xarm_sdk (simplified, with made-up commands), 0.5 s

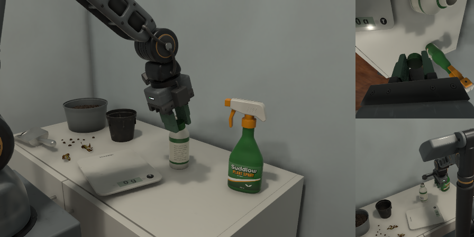R 461 -73 169, 29 -6 -96, 95 -8 29, 30. Camera -62 -572 412, 69 66 -31, 69 -72 0
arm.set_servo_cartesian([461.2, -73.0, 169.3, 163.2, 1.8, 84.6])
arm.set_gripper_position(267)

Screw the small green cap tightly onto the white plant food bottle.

arm.set_servo_cartesian([493.8, -41.3, 200.2, 159.7, 15.1, 119.4])
arm.set_gripper_position(1)
